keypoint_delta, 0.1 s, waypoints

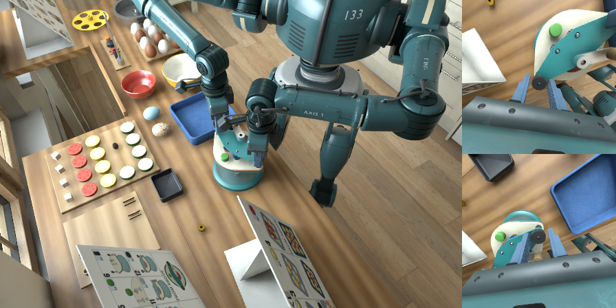R -57 717 644, 0 100 0, -22 0 98, 36. L 52 717 526, 0 100 0, 18 0 98, 36. Base. Camera 869, -2 80 60, 100 3 0

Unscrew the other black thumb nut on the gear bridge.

R500499500483501499515501501 L499500500517499495486499506 B500500500
